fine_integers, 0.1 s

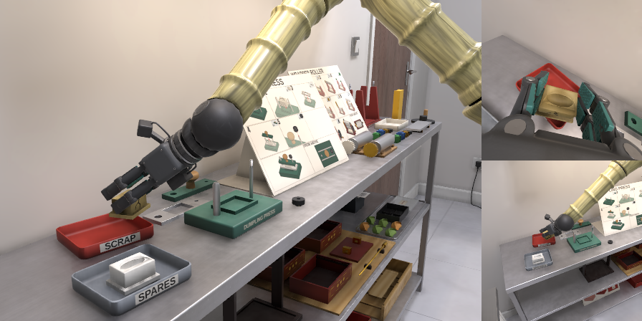R 835 50 96, 80 -4 -59, -5 -100 1, 57. Camera 420 768 373, 25 -93 -26, -97 -26 -1
83490,4973,9587,27811,-631,14014,5689

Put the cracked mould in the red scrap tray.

84587,5961,8861,27919,-166,14213,4751
